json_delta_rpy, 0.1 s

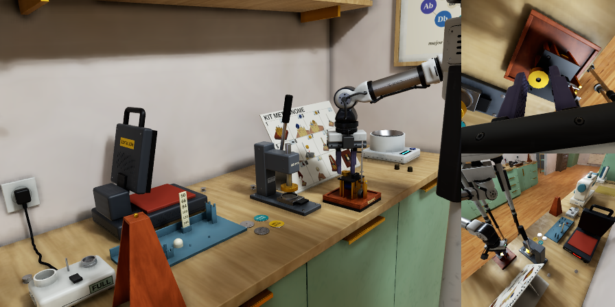R 716 -25 100, 0 0 -100, -38 -92 0, 29. Camera -248 562 446, 95 -22 -24, -24 -97 -7

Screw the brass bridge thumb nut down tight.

{"arm": {"position": {"x": 0.1, "y": 0.9, "z": 0.0}, "rotation": {"roll": 0.0, "pitch": 0.0, "yaw": 12.2}, "grip": 0.36}}
